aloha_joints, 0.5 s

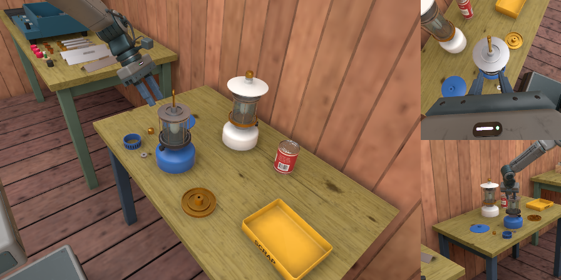R joints -1 33 24 100 -55 60 -64, 607 59 226, 25 -48 -84, -88 -47 1, 34. Torso joints 404. Base. Camera 257 -586 661, 52 58 -63, 77 -64 5
[-0.021, 0.575, 0.412, 1.737, -0.954, 1.048, -1.124, 0.31, 0.404, 0.000, 0.000, 0.000]

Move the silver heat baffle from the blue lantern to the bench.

[0.072, 0.580, 0.384, 1.657, -0.927, 1.047, -1.248, 0.31, 0.404, 0.000, 0.000, 0.000]
